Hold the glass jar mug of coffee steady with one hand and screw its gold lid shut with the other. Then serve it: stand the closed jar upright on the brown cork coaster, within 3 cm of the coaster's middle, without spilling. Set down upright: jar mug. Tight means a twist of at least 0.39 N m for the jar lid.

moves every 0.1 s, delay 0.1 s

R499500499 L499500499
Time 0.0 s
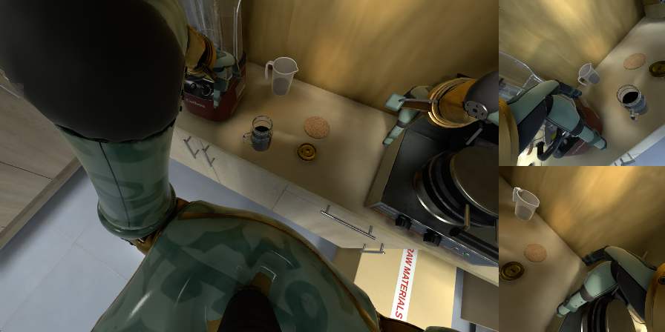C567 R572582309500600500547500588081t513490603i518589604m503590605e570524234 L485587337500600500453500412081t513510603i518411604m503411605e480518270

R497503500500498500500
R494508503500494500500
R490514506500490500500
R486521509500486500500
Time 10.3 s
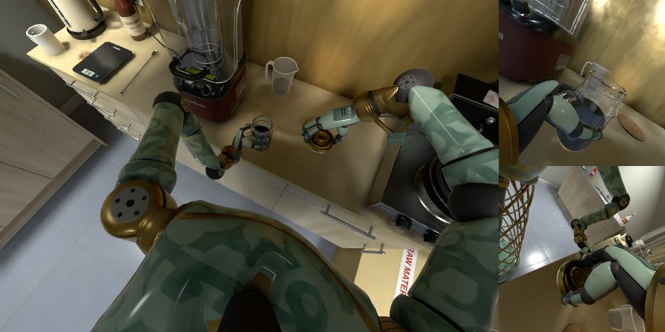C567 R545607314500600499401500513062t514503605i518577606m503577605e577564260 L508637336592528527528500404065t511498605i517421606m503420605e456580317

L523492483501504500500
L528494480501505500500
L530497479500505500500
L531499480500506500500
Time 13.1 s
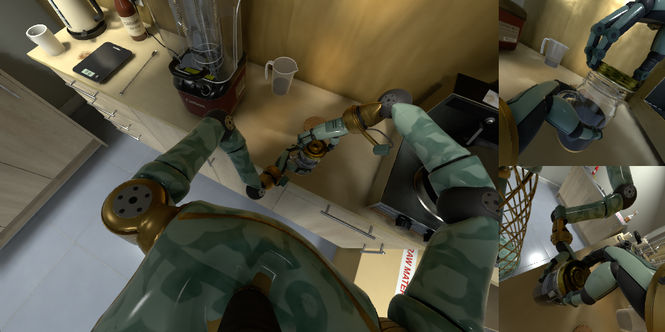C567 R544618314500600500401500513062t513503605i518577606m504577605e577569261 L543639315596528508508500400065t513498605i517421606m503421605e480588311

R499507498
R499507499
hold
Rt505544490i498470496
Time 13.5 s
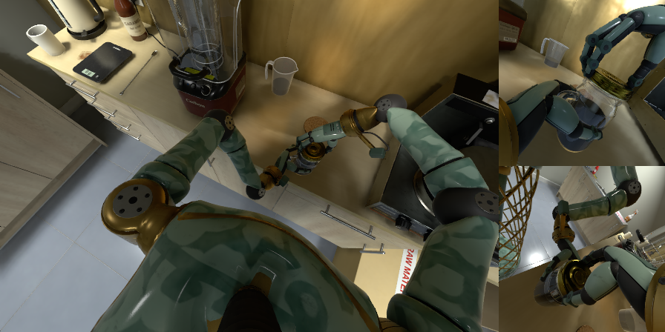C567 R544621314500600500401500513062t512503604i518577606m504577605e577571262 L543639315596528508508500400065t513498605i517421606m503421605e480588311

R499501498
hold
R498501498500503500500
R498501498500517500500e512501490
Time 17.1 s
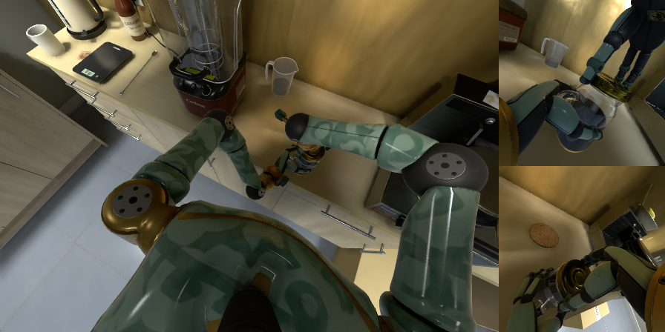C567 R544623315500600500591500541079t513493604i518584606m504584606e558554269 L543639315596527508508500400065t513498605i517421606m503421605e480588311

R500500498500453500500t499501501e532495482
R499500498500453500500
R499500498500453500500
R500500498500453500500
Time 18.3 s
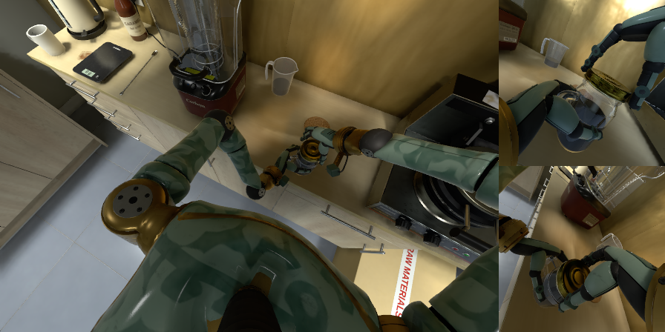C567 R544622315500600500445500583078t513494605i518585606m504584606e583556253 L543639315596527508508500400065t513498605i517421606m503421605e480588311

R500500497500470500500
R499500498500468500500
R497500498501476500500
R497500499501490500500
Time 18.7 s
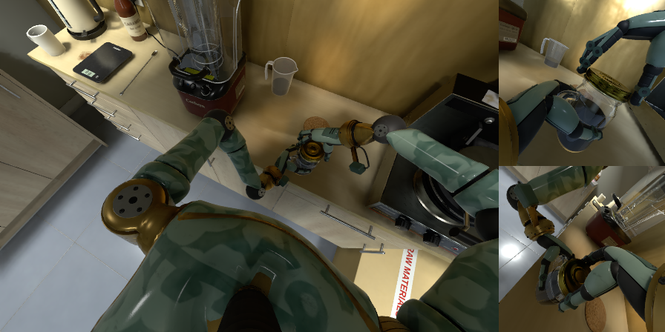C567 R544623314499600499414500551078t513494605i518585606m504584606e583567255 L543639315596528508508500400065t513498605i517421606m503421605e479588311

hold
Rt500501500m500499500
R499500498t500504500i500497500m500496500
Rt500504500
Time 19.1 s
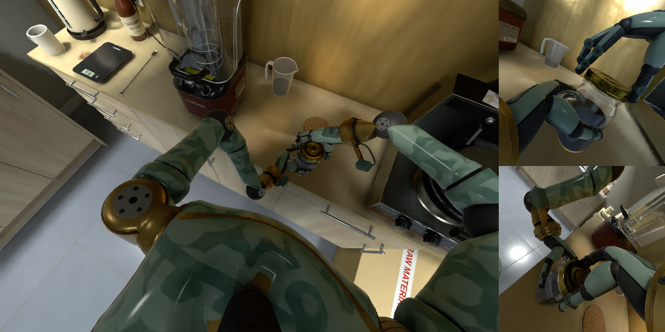C567 R544623314499600500412499547077t513495605i518585606m504584606e583567255 L543639315596528508508500400065t513498605i517421606m503421605e480588311

Rt500504500i500497500m500496500
Rt500503500i500497500m500496500
Rt500503500i500497500m500495500
Rt500503500i500497500m499500500
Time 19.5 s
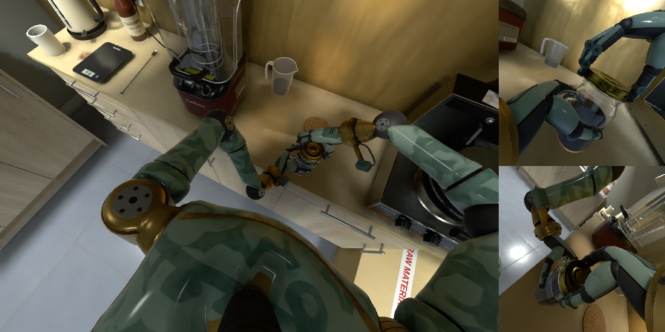C567 R544623314499600500412499547068t513500605i518580606m504580606e583567255 L543639315596528508508500400065t513498605i517421606m503421605e480588311

Rt500501500i500501500m499500500
Rt501518500i500490501m500494500 Lt503455490i500530497
Rt502535496i499478500m501487499
Rt503544491i499471498m501483498
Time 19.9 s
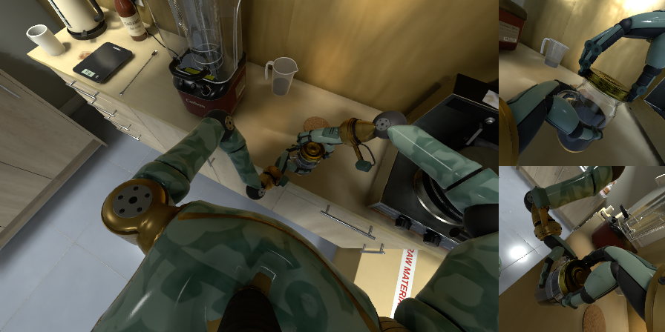C567 R544623314499600500412499547065t513502605i518579606m503579606e583567255 L543639315596528508508500400065t513498605i517421606m503421605e480588311

hold
Rt502543490i499471497m500482498
hold
hold
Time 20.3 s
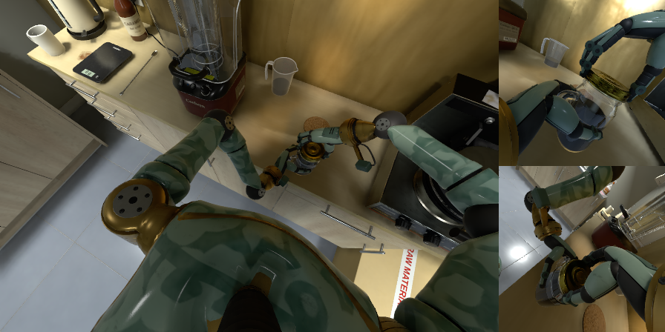C567 R544623314499600500412499547062t513504605i518577606m503578606e583567255 L543639315596528508508500400065t513498605i518421606m503421605e479588311

hold
hold
R499500500
hold
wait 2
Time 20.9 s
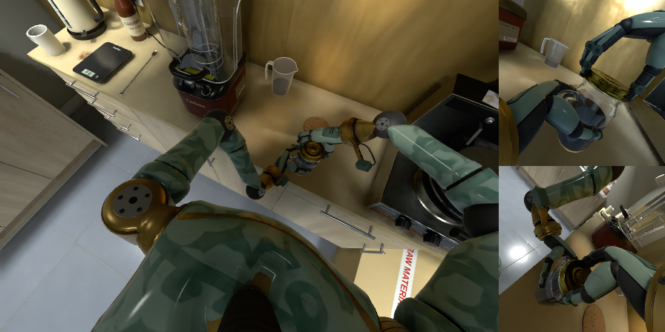C567 R544623314499600500412499547061t513503605i518577606m503578606e583567255 L543639315596528508508500400065t513498605i518421606m503421605e480588311

R498500500e496495503
Re493488506
Re491483506
R499500499e489481507
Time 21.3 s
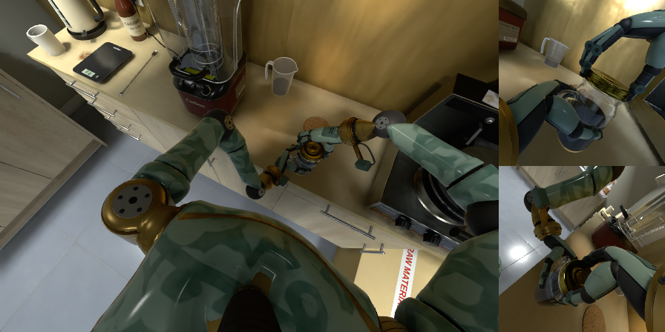C567 R544623315499600500412500547061t513503605i518577606m503577606e582564256 L543639315596528508508499400065t513498605i518421606m503421605e479588311

Re488483507
Re487485507
Rt501544490m502483498e486487508
Re485488508
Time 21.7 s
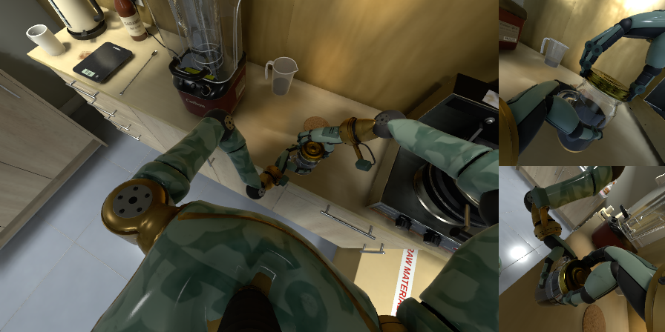C567 R544622314499600500412500547061t513503605i518577606m503577606e577555258 L543639315596528508508499400065t513498605i518421606m503421605e480588311

Re484490508
Re484491507
Re483493508
R499500500500510500500
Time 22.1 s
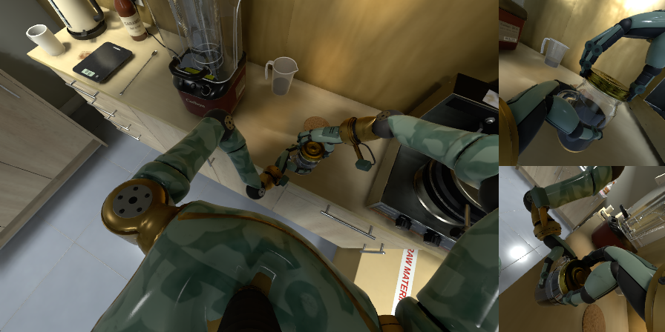C567 R544622315500600500412500547061t513503605i518577606m504578606e571549261 L543639315596528508509499400065t513498605i518421606m503421605e480588311

R498500500500526500500
R499500500500540500500
R499500500500549500500 Lt501456490i499530497
R499500500500553500500
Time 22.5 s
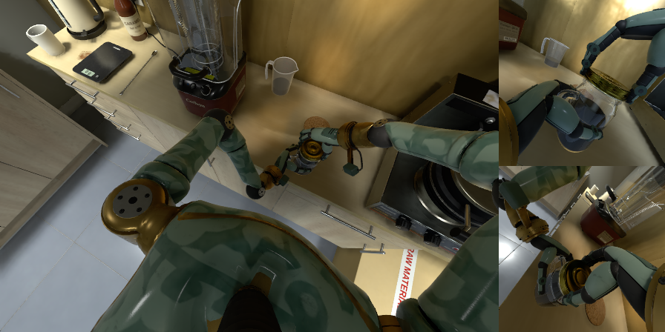C567 R544622315500600500433500575061t512503605i519577606m505578606e567542259 L543639315596527508508499400065t514498605i518421606m503421605e480588311

R499500500500553500500e474488505
R499500500500548500500t504544490m500483497
R500501500500541500500
R501500500501536500500e474500508
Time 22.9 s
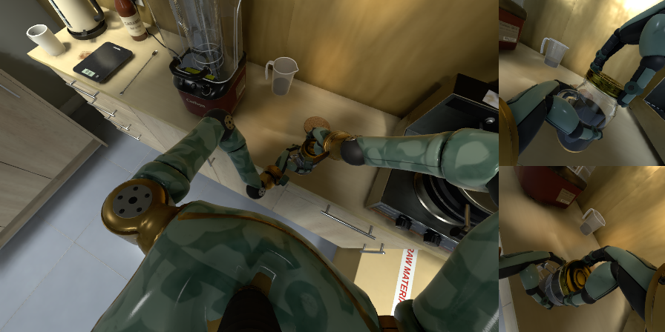C567 R544623315500600499513501599061t511503605i519577606m505578606e553535261 L543639315596527508508499400065t513498605i517421605m503421605e480588311

R501500500501535500500t506544490e487506508
R502501499500535500500e495512510
R503501499500535500500t511544490i496473497e497515511
R502501498500530500500e499515510
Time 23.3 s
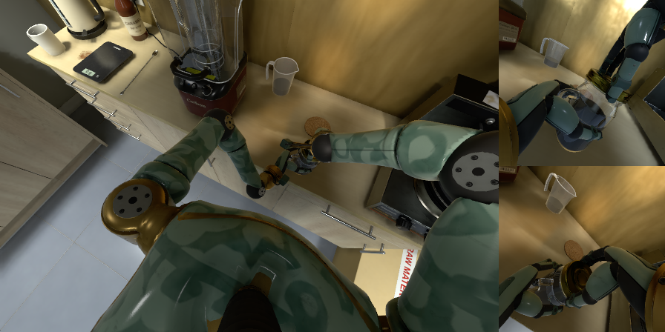C567 R544623315500600500556500583061t506504604i520576606m506578605e550538263 L544639315596527507507500400065t512498604i518421606m504421605e481588311

R502501498500521500500t517543490m498481497
R503501498500515500500
R503501498500514500500t519543489m497481497e500510505
R501500498500497500500t521544489e501501500 L501499499500500500500
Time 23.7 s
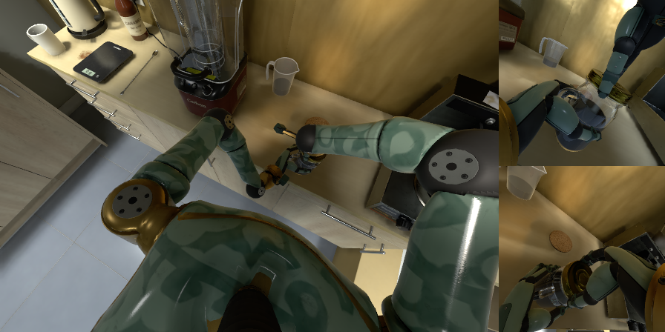C567 R545623315501600500579500561061t503504604i521576606m506579605e549541266 L544638315596527506506500400065t511498604i519422606m504421605e481588311

Lt506455490
Rt520544489 L501500499
hold
Lt508456490
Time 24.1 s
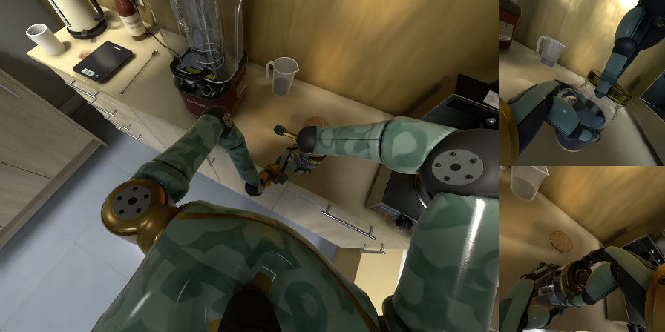C567 R544622315501600500576499565061t508503604i520576606m505578605e549541265 L544638314596527503503499400065t510498604i518422606m504420605e480587312

Rt513530496i497482499m499488499
R501499498t503507500i499496500m500497500
R501498498t500499500i500501500m500501500
Rt500498500i500502500m500502500
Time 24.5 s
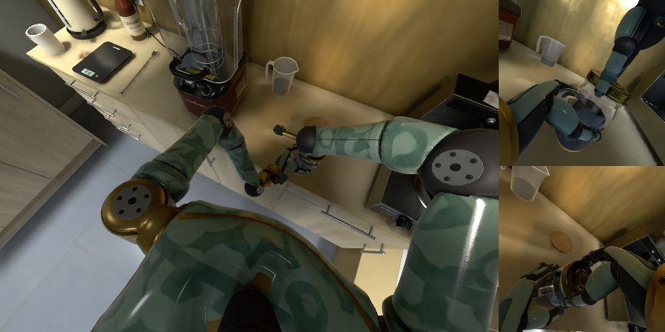C567 R544622315501600500576500565063t508502604i520577606m505579605e548540265 L544638314596527503504499400065t511498604i518422606m504421605e480587311

R500497498t501497500i499503500m500503500
R500496498t501495500i499505500m499505500 L500499498
R500495498t503488498i498510498m499509500 Lt507455490
R500491497t503491499m499507500
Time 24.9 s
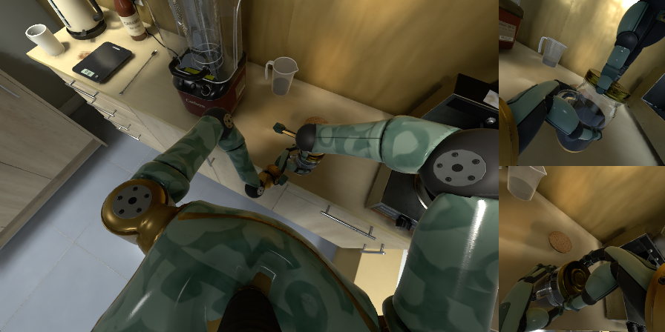C567 R544621315501600500577500564071t509498604i520581606m505583605e548540264 L543638314596527505506499400065t512498604i517421605m503421605e479587311

R500485497t503495499i499505499 L500496499
R500481497t502499500 L500487500
R500479494 L502481503
R499479488 L507482512500499500500
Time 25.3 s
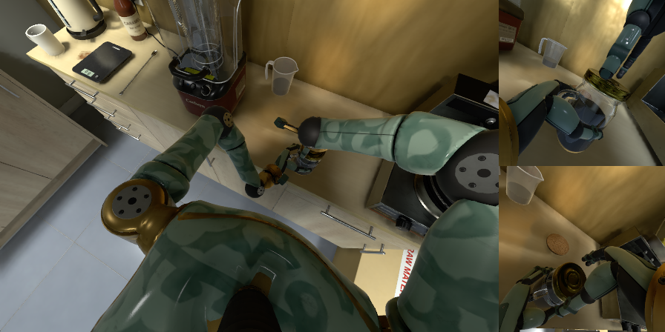C567 R544615315501600500577500563081t512490603i518589604m504589605e549537262 L543636314596527506506499400065t514498604i517421605m503421605e479586312

R499480482 L512487522500498500500
R500481476 L516493531501497500500t504455490
R500482472 L519497537501497500500
R500483472 L520499539500496500500
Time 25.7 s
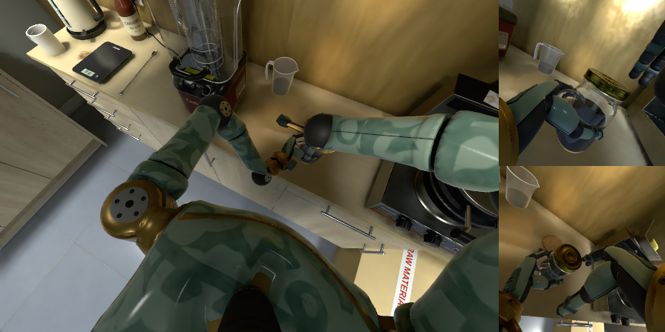C567 R543606308501600500577499563081t512489603i518589604m504590605e551529255 L548631324596527508509500400065t514498604i517421605m503421605e479580313

R499483473 L520498539500496500500
R499485475 L519498539500496500500
R499488479 L517499537500496500500
R499491485 L515500533t503455490
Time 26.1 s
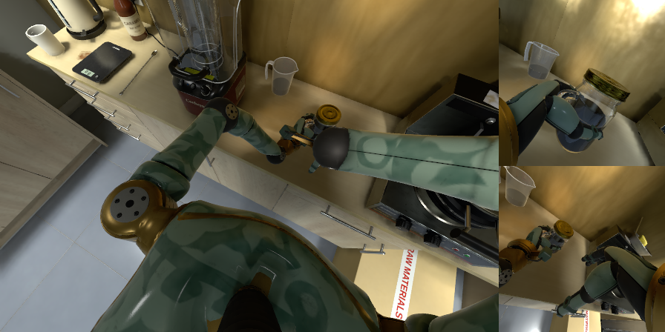C567 R543599297501600500577499563081t512489603i518589604m504590605e553522245 L558631342595527513514499401065t514498604i517421605m503421605e483581311

R500494490 L512503525501498500500
R499497494 L505508513
L500512502500499501500
L498510498
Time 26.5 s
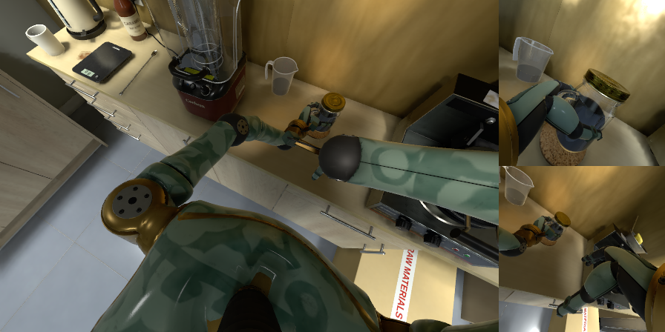C567 R543596292500600500577500563081t512489603i518589604m504590605e554520241 L563634354595527516516500401065t512498604i517421605m503421605e488589305

L498506498
hold
hold
L498498497
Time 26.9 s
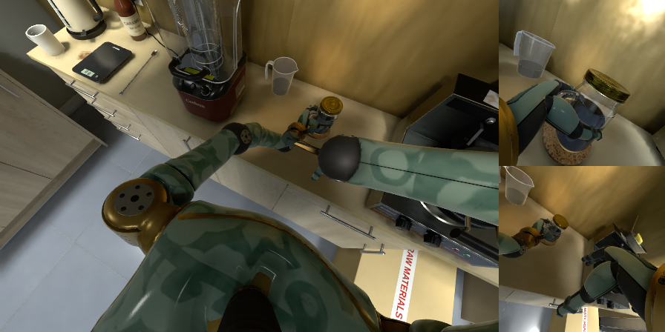C567 R543596292501600500577500563081t512489603i518589604m504590605e554521241 L563637354595528516517500401065t512498604i517421605m503421605e489592304

hold
L498499498t503470497i500520500m501511500
Lt501493500i500505500m500503500
L498500497t500501500i500499500m500499500
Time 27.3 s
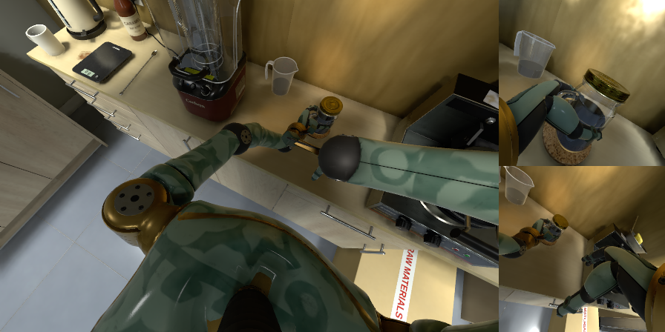C567 R543596292501600500577500563081t512489603i518589604m504590605e554521241 L563637354595528516517500401065t512498604i517421605m503421605e489592304

L497500498t500502500i500498500m500498500
Lt500503500i500497501m500497500
L496499497t500506500i500496500m500495500
L492499497t500512498i500494499m500492500
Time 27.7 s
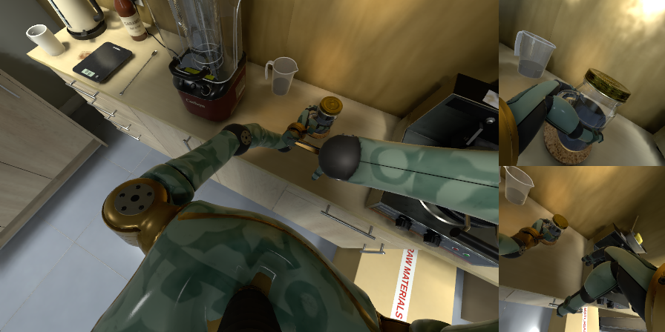C567 R543596293501600500577500563081t512489603i518589604m504590605e554521242 L563637354595528516517500401073t512502604i517416606m503417605e489592305

L485497496t501508499i500495499
L478494494
R499500499 L471493493
L467490493t500499500
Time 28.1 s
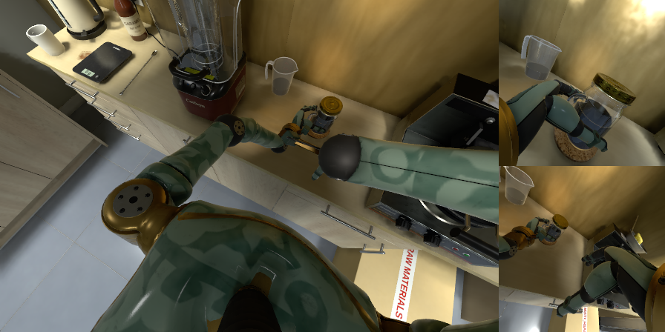C567 R543596293500600500577500563081t512489603i518589604m504590605e554521242 L556636353595528516517500401081t513511603i517412605m503410605e481586311

L467484495
L469478497i501498499
L472473500
L476472501
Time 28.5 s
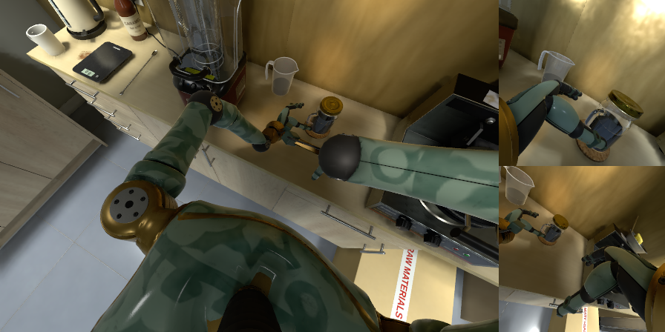C567 R543596293501600500577500563081t512489603i518589604m504590605e555521242 L543630352595528516517499401081t513510603i517413605m503410605e473578316

L482478501
L489485501i500497499
L496492499
hold
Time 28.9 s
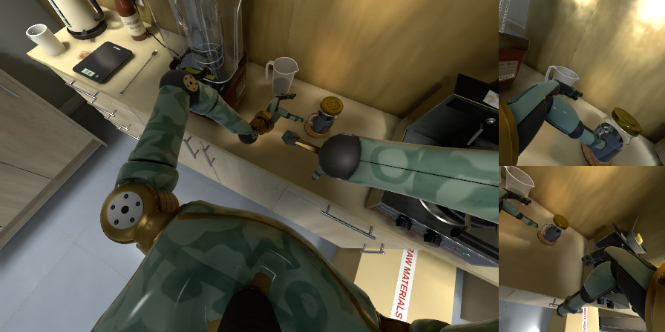C567 R543596293501600500577500563081t512489603i518589604m504590605e555521242 L535620353595528516517499401081t513510603i518414605m503410605e464569318

L500500499
L500500499
hold
hold
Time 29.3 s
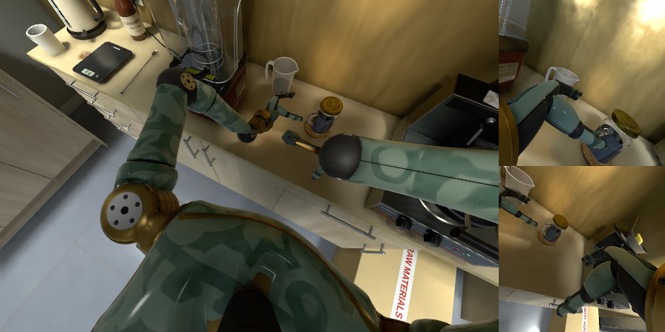C567 R543596293501600500577500563081t512489603i518589604m504590605e555521242 L535620353595528516517499401081t513510603i518412605m503410605e463568318

hold
hold
hold
hold
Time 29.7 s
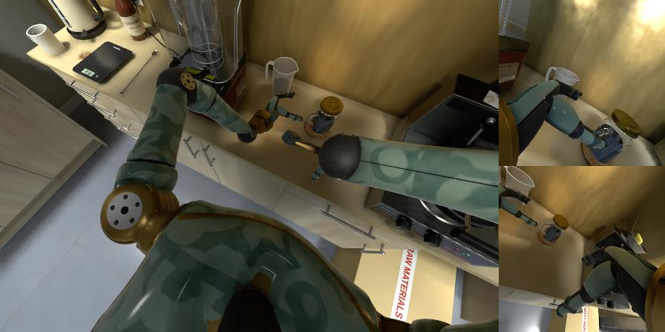C567 R543596293501600500577500563081t512489603i518589604m504590605e555521242 L535620353595528516517500401081t513510603i518412605m503410605e464568318

hold
hold
hold
hold
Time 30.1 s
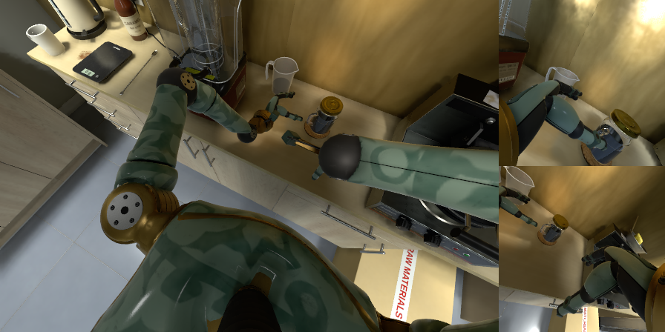C567 R543596293501600500577500563081t512489603i518589604m504590605e555521242 L535620353595528516517500401081t513510603i518412605m503410605e463568318

done
